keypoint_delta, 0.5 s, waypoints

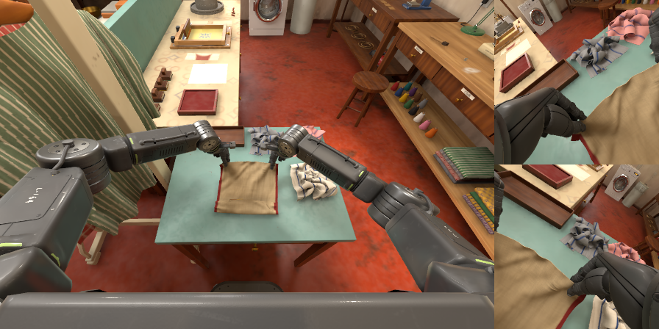R 95 606 424, -19 94 -28, 7 30 95, 0, tips 12 34 106, 20 41 105, 6 41 107, -8 36 47, -18 35 43. L -82 606 438, 15 94 -30, -7 -29 -96, 0, tips 13 -34 105, 22 -40 105, 5 -39 106, -8 -36 47, -18 -35 43. Base. Head 0 54. Camera 1498, 0 82 58, 100 0 0

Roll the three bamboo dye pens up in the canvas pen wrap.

R497473461501508521501504522t501517495i498493497m499492496r500500500l501499501 L497474460502505516503504526t501486495i496507497m500506497r500500500l501501501 B500500500 E501500
